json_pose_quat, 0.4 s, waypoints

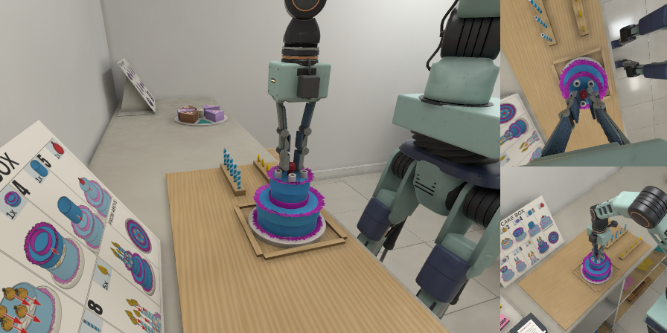R 460 26 166, 0 0 -100, -100 2 0, 18. Base. Camera 708 508 383, -29 -87 -40, -95 31 2
{"arm": {"position": [0.460, 0.026, 0.166], "rotation": [0.003, 0.701, -0.713, 0.001], "gripper": 0.018}, "base": [0.000, 0.000, 0.000]}

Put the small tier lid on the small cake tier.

{"arm": {"gripper": 0.033}}
